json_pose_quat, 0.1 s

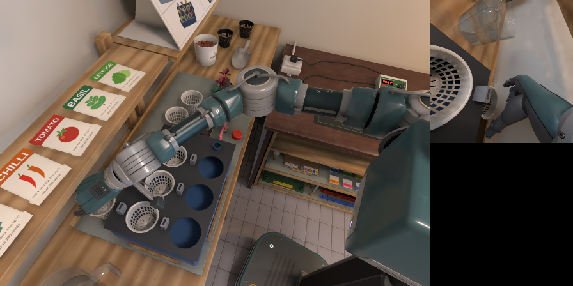R 652 237 111, 54 -12 -83, 22 97 0, 72, tips 15 -12 123, 15 106 123, 6 44 74, -10 40 66, -21 40 60. Base. Camera 277 320 731, 26 -53 -81, -87 -50 5
{"arm": {"position": [0.652, 0.237, 0.111], "rotation": [0.287, 0.108, 0.951, -0.032], "gripper": 0.072, "thumb": [0.015, -0.012, 0.123], "index": [0.015, 0.106, 0.123], "middle": [0.006, 0.044, 0.074], "ring": [-0.010, 0.040, 0.066], "little": [-0.021, 0.040, 0.060]}, "base": [0.000, 0.000, 0.000]}

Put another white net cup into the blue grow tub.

{"arm": {"position": [0.658, 0.237, 0.103], "rotation": [0.285, 0.102, 0.953, -0.029], "index": [0.015, 0.105, 0.124], "little": [-0.022, 0.039, 0.059]}}
